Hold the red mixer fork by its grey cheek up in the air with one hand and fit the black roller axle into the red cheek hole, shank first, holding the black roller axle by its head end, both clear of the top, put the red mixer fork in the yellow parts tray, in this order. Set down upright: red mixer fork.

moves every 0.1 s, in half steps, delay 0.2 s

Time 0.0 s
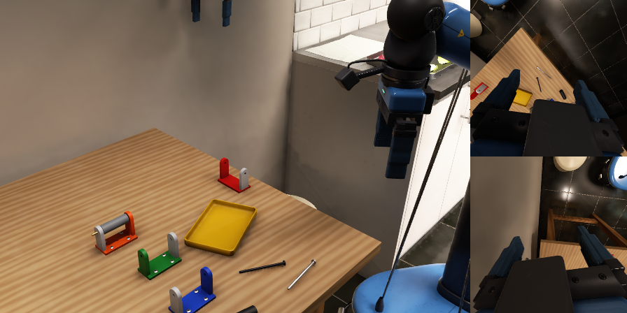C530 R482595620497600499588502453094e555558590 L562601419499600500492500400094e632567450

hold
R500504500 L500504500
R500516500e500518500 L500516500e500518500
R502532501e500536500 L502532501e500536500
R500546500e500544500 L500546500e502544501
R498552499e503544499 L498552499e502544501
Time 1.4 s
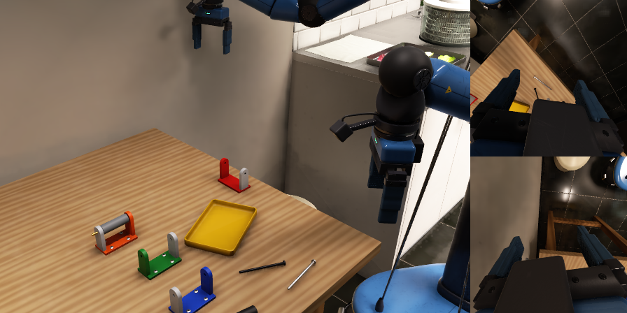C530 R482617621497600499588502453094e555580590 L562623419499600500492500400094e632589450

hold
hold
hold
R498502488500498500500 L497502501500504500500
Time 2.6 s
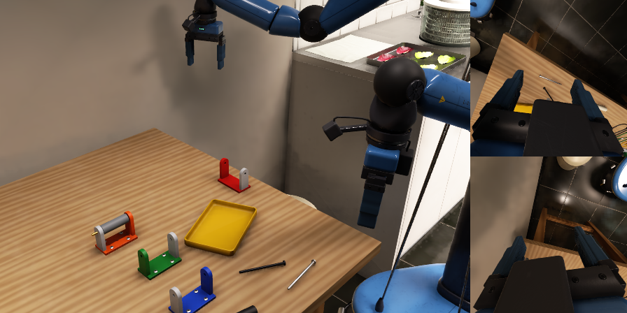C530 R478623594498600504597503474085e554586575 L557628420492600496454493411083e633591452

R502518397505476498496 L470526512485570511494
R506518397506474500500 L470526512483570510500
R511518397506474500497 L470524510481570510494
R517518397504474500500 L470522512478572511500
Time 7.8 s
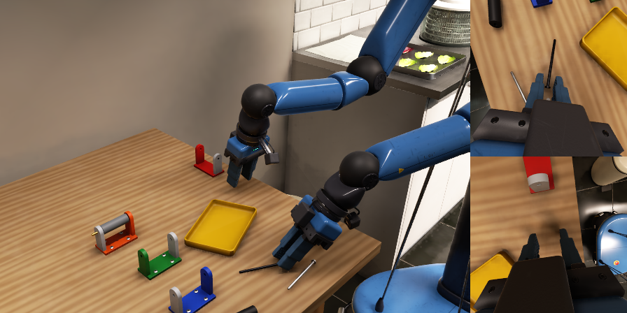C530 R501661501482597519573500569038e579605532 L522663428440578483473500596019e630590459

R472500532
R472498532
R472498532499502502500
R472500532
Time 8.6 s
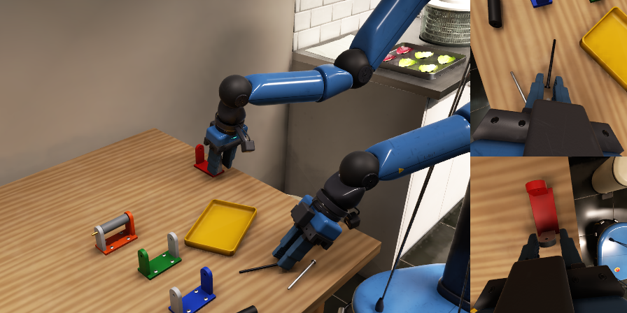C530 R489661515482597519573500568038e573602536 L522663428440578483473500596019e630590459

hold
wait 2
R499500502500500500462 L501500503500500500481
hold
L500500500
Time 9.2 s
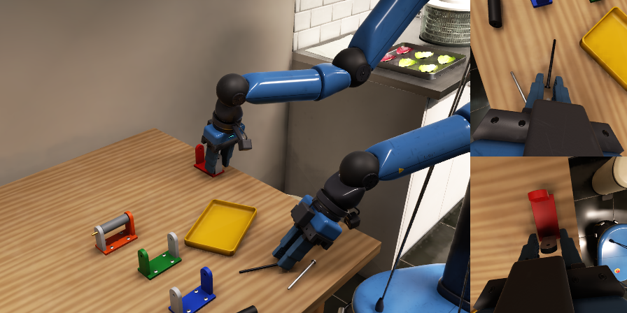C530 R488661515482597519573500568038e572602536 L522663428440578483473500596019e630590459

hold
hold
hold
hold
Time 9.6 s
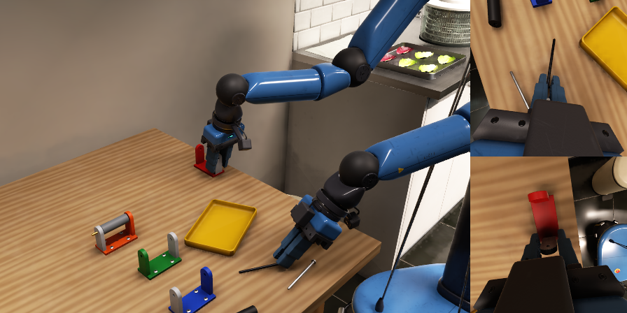C530 R488661516482597519573500568024e572602536 L522663428440578483473500596009e630590459

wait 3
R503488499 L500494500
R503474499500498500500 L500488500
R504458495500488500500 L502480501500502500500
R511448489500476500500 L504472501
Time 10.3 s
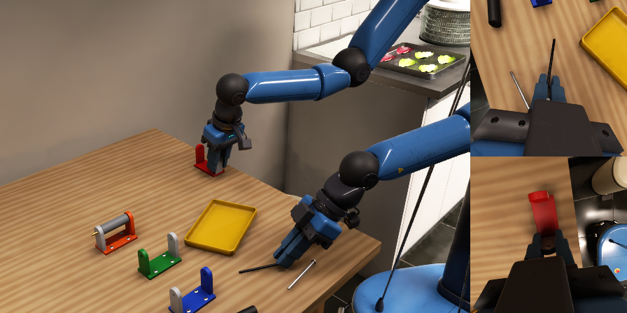C530 R489659516482597519573500568024e573602536 L522663428440578483473500596009e630591459

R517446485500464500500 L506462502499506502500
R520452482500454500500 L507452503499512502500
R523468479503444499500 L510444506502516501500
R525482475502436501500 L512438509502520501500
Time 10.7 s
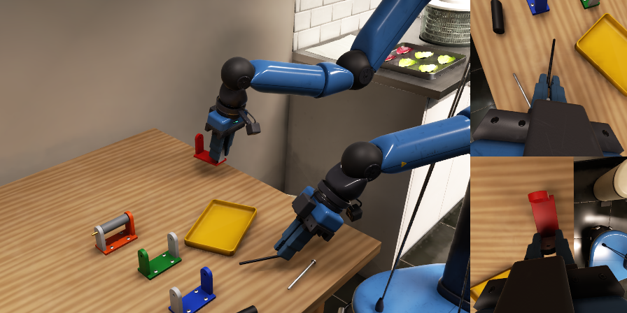C530 R492647512478597513552501585024e577605537 L523654429438578486479500598009e635595460

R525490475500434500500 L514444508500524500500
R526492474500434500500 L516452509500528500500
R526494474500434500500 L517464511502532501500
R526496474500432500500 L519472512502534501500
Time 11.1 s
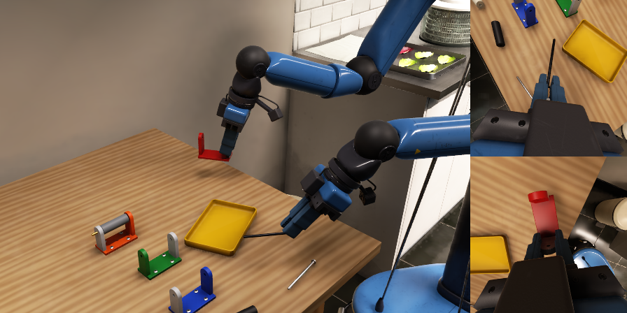C530 R496644507474597503511500599024e582608539 L526643430437577496493500600009e639598458

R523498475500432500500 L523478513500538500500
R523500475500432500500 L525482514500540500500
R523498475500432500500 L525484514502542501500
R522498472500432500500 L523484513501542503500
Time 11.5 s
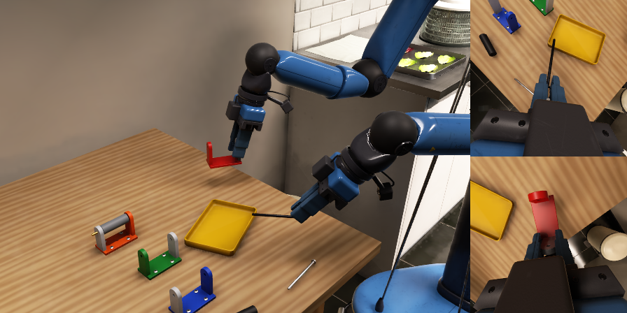C530 R502644502476597490460500592024e585610541 L530637433438577514521500598009e640599455

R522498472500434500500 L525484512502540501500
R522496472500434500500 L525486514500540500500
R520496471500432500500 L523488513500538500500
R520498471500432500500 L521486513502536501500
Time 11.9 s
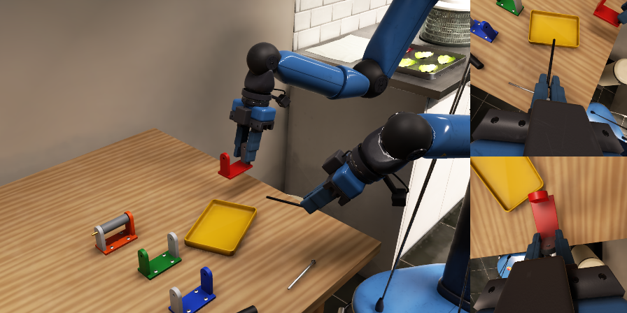C530 R507644495484597479420500559024e585610540 L536634436445577533550499586009e640597451

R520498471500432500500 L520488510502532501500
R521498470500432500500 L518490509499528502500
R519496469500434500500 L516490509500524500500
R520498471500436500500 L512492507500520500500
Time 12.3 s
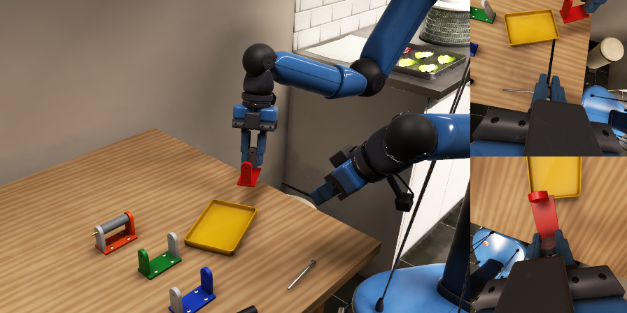C530 R511644489497597475401500511024e582608538 L540631439455576547571499570009e637593448

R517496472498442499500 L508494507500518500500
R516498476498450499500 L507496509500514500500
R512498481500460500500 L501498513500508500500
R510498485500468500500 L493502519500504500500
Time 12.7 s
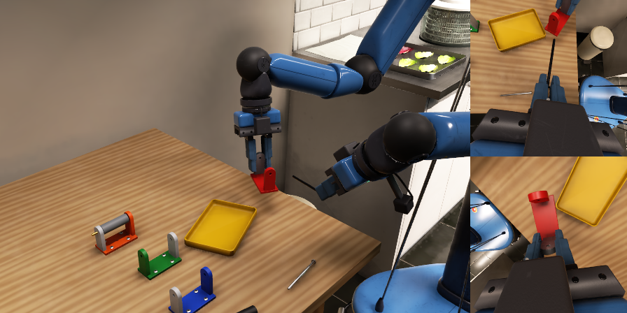C530 R515643482509597476406500465024e578604533 L542630440462576553581500559009e635591447

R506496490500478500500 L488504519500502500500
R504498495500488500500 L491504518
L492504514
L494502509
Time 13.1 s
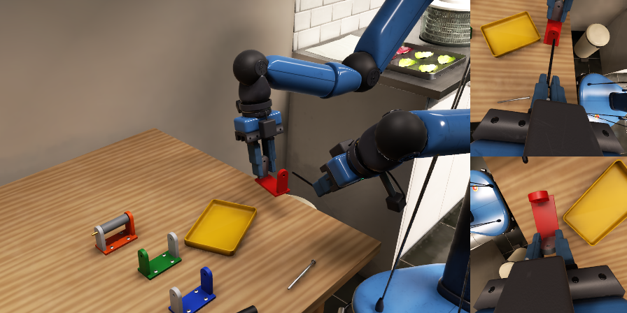C530 R517643479514597479416500445024e576602531 L541631444464576554583500556009e634590448

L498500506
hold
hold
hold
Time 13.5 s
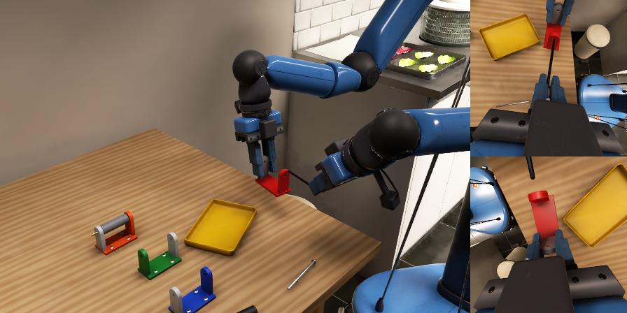C530 R517643479515597479417500444024e576602531 L540631446464576554583500556009e633590449

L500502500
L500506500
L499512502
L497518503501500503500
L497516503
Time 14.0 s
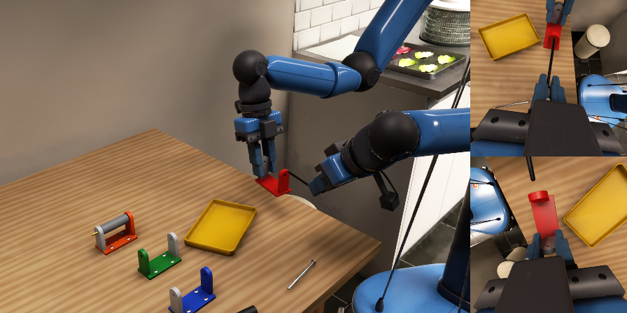C530 R517643479515597479417500444024e576602531 L540632446464576554583500556009e633590449

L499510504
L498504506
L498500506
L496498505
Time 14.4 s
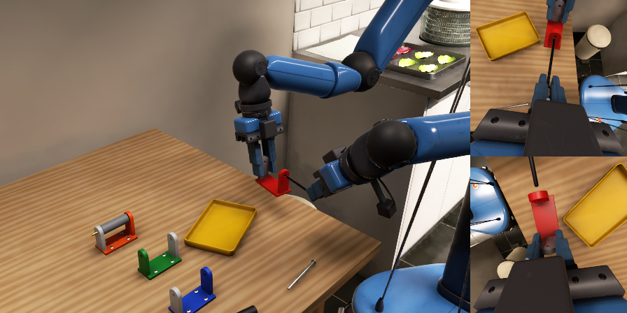C530 R517643479515597479417500444024e576602531 L539636447463575555583500556009e633590449

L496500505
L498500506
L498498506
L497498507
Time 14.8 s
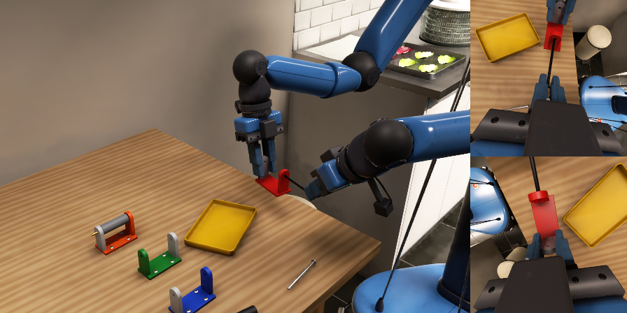C530 R517643479515597479417500445024e576602531 L538636448463575554583500556009e632589449

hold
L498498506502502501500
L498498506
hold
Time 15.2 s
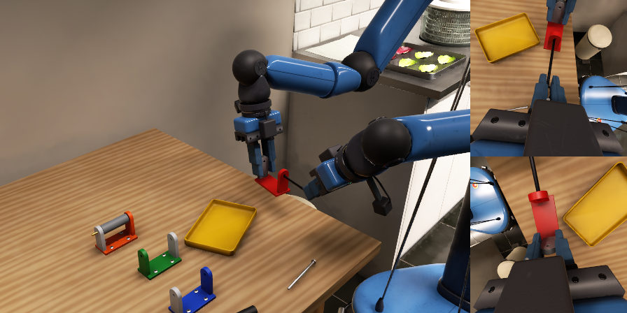C530 R517643480514597479417500445024e576602531 L538636448463576554583500556009e632589449

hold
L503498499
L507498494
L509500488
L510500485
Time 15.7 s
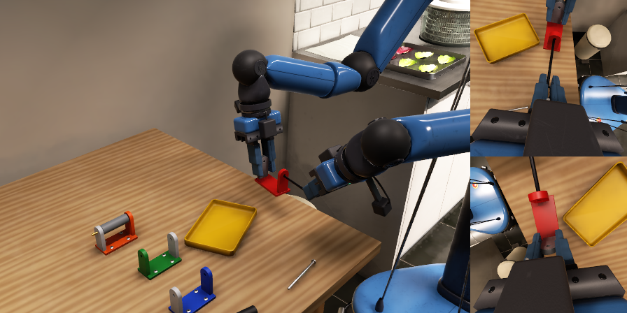C530 R517643479515597479417500444024e576602531 L538636448463575555583500556009e632589449

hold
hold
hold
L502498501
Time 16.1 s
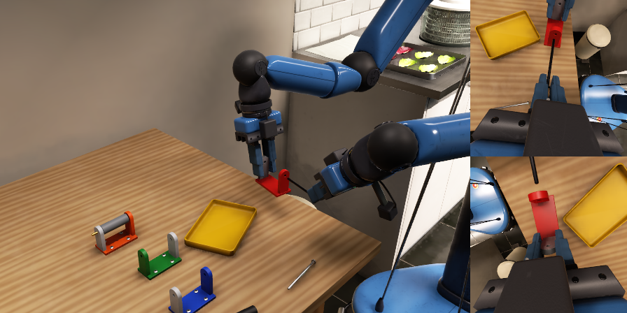C530 R517643479515597479417500444024e576602531 L539636446463575555583500556009e633589448

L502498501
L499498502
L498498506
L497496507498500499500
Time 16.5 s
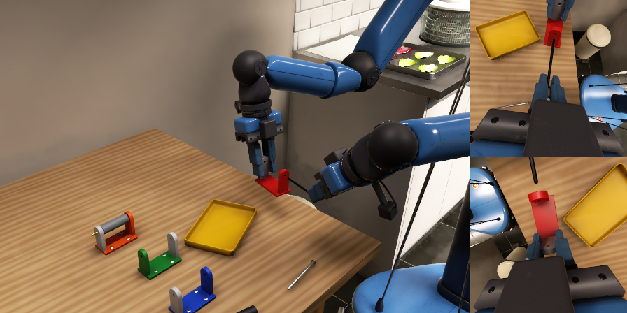C530 R517643479515597479417500444024e576602531 L539636446463575555583500556009e633589448

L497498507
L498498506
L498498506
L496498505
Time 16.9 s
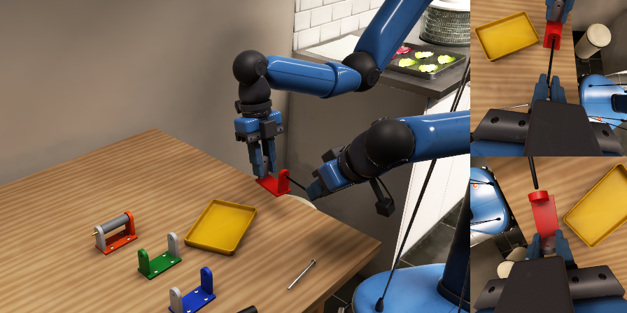C530 R517643479515597479417500444024e576602531 L539635447464576554583500555009e633589449

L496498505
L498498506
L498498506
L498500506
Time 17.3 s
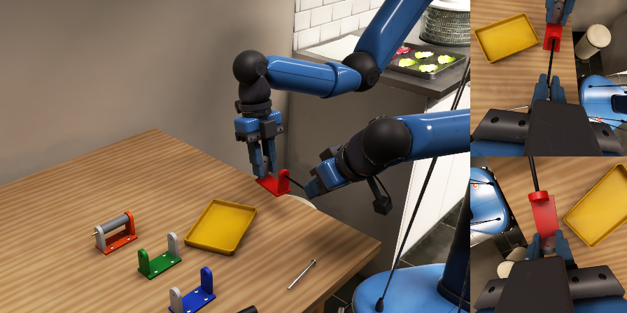C530 R517643479515597479417500445024e576602531 L538635448464576554583500556009e632589449

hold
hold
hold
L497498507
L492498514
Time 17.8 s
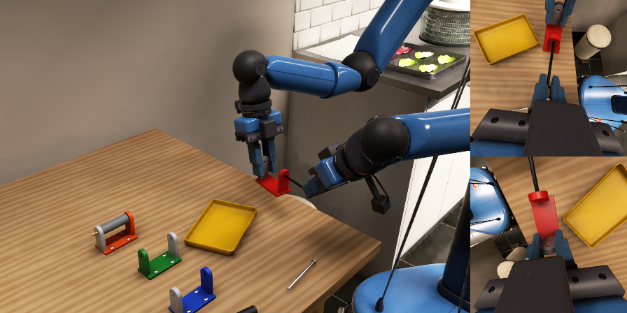C530 R517643479515597479417500444024e576602531 L537635449464576554583500556009e632589450

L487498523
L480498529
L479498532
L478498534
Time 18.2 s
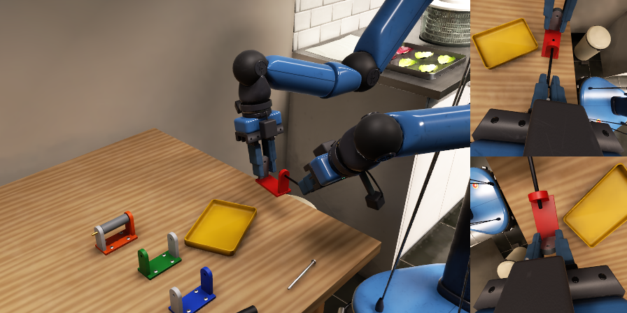C530 R517643479515597479417500444024e576602531 L534635453464576554583500556009e630587452

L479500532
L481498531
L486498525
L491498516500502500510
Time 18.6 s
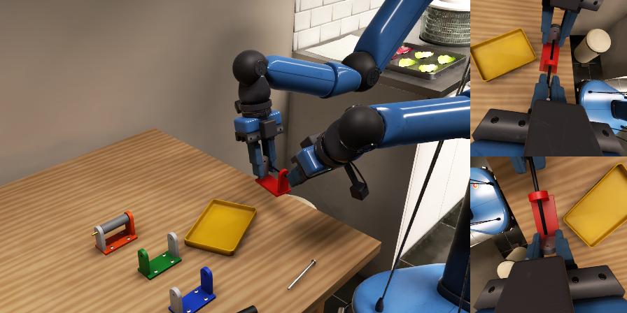C530 R517643479515597479417500444024e576602531 L530635461464576554583500556009e626585455

L495500507500502500508
L499500502
hold
hold
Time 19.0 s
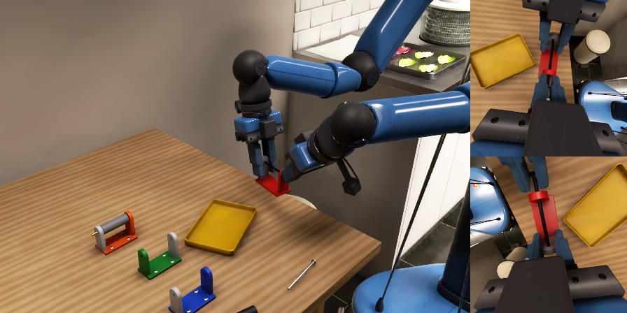C530 R517643479515597479417500445024e576602531 L528635463464576555584500555014e625583455

L500498500
hold
L503502497
L507506492
L510510487
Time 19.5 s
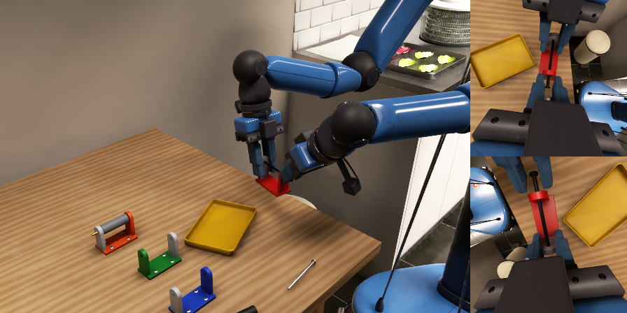C530 R517643479515597479417500444024e576602531 L528635463464576555584500555017e625583455

L511512483
L510510485
L508508490
L504504495
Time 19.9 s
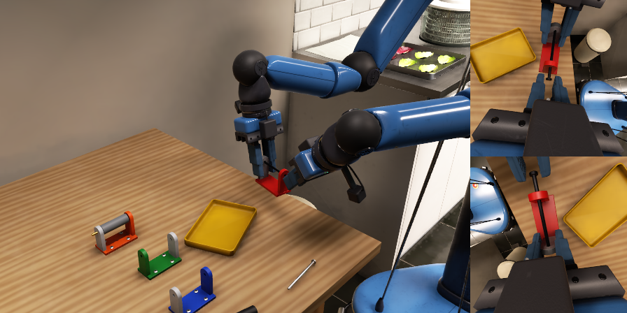C530 R517643479515597479417500444024e576602531 L530638459464576555584500555017e627584454

hold
hold
L502500501500500500483
hold
hold
